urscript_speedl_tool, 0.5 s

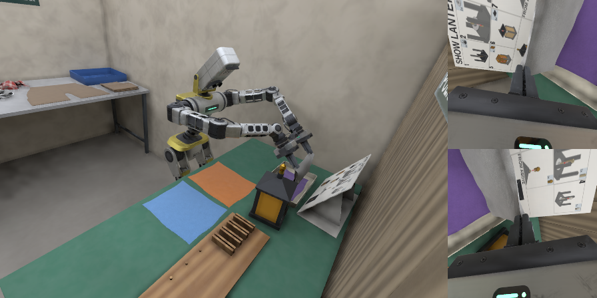R 433 578 907, 59 66 -46, 52 -75 -41, 3. L 560 577 1069, 59 66 -46, -52 75 41, 2. Base. Camera 1596, 6 50 86, 99 -13 0

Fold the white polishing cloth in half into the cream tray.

speedl(in_tool([0.000, 0.035, 0.058, -0.23, 0.01, 0.00]), a=5) # right
rq_move(246) # right
speedl(in_tool([0.001, -0.036, 0.060, 0.22, 0.00, 0.00]), a=5) # left
rq_move(255) # left
set_base([0.000, 0.000, 0.000])
